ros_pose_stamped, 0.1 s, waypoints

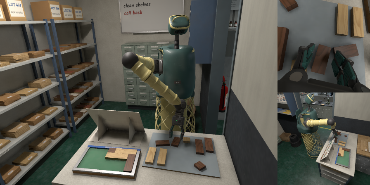R 637 -49 71, 40 -15 -90, -34 -94 0, 64. Base. Camera 1777 -174 860, -93 -10 -36, -9 99 -5
pose: {position: {x: 0.6366, y: -0.0486, z: 0.0708}, orientation: {x: 0.961, y: -0.167, z: 0.214, w: 0.039}}
gripper: {position: 0.0636}
base: {forward: 0.0000, left: 0.0000, turn_left: 0.000}

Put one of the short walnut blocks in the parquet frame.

pose: {position: {x: 0.6363, y: -0.0503, z: 0.0525}, orientation: {x: 0.961, y: -0.170, z: 0.214, w: 0.039}}
base: {forward: 0.0000, left: 0.0000, turn_left: -0.001}
